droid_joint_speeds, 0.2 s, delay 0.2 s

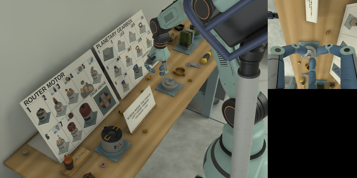R joints 25 20 106 5 47 2, 408 -197 149, -1 1 -100, 86 -51 -1, 27, tips 0 -22 133, 19 11 133, -19 11 133. Torso joints 256. Base. Camera -122 879 1086, 40 -64 -66, -85 -53 0

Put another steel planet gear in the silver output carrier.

[0.00, 0.00, 0.00, 0.00, 0.00, 0.00, 0.81, 0.000, 0.000, 0.000, 0.000, 0.000, 0.000, 0.000, 0.000, 0.000, 0.000, 0.036, 0.168, 0.00]
